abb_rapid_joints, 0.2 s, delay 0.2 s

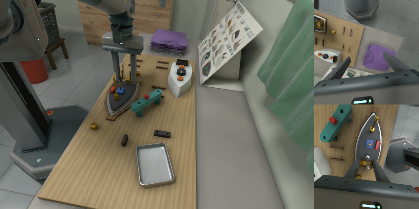R joints -40 127 37 130 106 -66 -5, 454 -316 58, 0 0 -100, -91 42 0, 49. L joints 119 5 -99 62 -62 98 -124, 660 -14 263, 0 0 -100, 0 100 0, 128. Torso joints 540. Base. Camera 394 -882 448, 24 69 -68, 96 -28 6
T_ROB_R: MoveAbsJ [-40.2,127.4,37.2,129.8,106.3,-65.8,-4.7], vmax, fine, tool0;
T_ROB_R: g_MoveTo 49.2;
T_ROB_L: MoveAbsJ [119.2,5.2,-99.3,61.6,-61.5,98.3,-123.8], vmax, fine, tool0;
T_ROB_L: g_MoveTo 128.0;
Set_torso [539.8];
Set_base [0.0,0.0,0.0];

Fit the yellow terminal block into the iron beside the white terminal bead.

T_ROB_R: MoveAbsJ [-40.3,127.3,37.1,129.9,106.2,-65.8,-4.8], vmax, fine, tool0;
T_ROB_R: g_MoveTo 62.2;
T_ROB_L: MoveAbsJ [119.2,5.2,-99.3,61.5,-61.5,98.3,-123.9], vmax, fine, tool0;
Set_base [-0.1,0.0,0.0];
